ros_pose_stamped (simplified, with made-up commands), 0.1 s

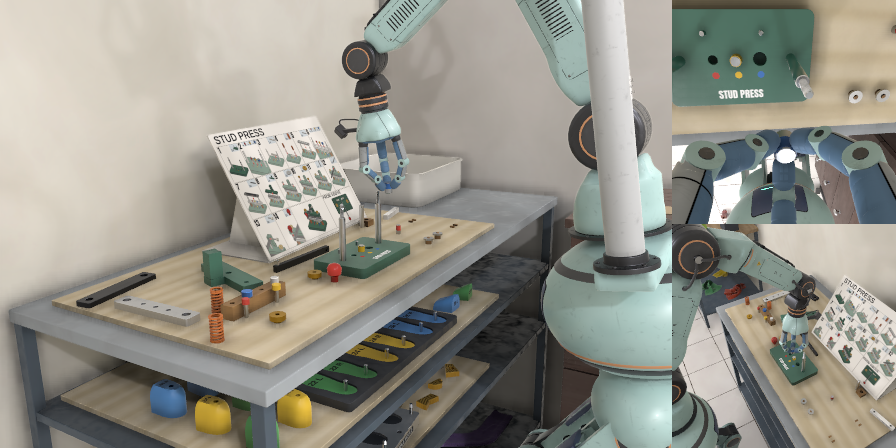R 394 3 172, -13 -9 -99, -50 -85 15, 11, tips 0 -12 147, 12 7 147, -13 7 146. Base. Camera -271 1203 441, 53 -81 -25, -84 -55 -3
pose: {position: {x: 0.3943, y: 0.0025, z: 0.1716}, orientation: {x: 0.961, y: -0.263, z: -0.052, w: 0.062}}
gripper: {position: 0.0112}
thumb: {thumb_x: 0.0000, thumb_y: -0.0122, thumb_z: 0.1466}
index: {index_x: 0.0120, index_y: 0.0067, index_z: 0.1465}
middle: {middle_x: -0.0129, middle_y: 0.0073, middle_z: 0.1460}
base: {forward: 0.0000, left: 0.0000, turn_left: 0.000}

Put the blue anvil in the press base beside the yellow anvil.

pose: {position: {x: 0.4187, y: 0.0268, z: 0.1485}, orientation: {x: 0.961, y: -0.265, z: -0.049, w: 0.055}}
gripper: {position: 0.0000}
thumb: {thumb_x: 0.0000, thumb_y: 0.0001, thumb_z: 0.1400}
index: {index_x: -0.0041, index_y: -0.0022, index_z: 0.1362}
middle: {middle_x: 0.0030, middle_y: -0.0009, middle_z: 0.1371}
